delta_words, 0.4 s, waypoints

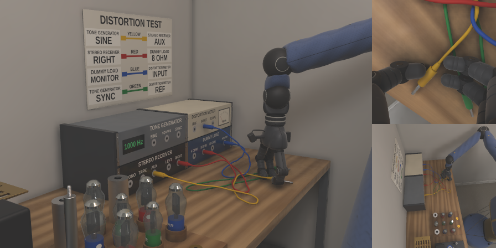R 266 401 1142, -1 100 1, -19 -1 98, 24, tips 0 -24 158, 15 23 160, -15 22 160. Base. Camera 403, 0 19 98, 100 0 0

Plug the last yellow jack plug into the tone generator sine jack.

R right 1 down 2 near 1 tipaway 0 close 9t500505500i500495500m500495500 B500500500
